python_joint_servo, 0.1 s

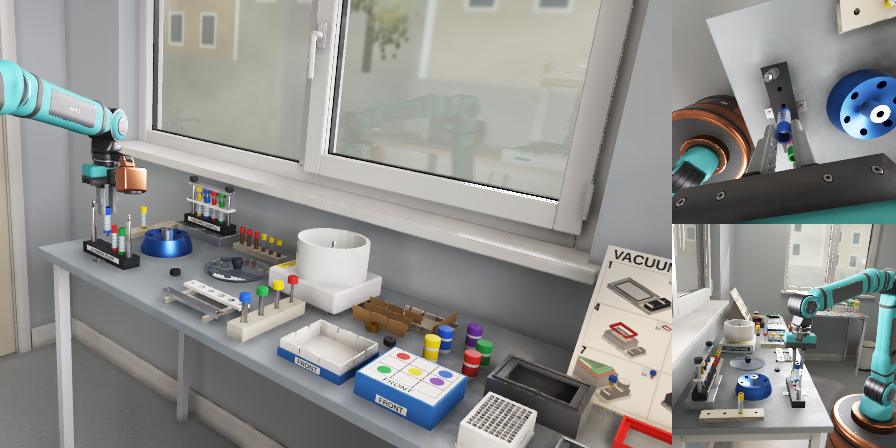R joints -17 3 101 0 75 119, 657 187 133, 0 0 -100, 98 -21 0, 19. Camera -383 -913 533, 89 38 -26, 41 -90 10
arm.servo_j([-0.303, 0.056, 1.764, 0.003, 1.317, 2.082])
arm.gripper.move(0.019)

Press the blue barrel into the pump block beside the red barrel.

arm.servo_j([-0.304, 0.057, 1.786, 0.002, 1.292, 2.080])
arm.gripper.move(0.000)
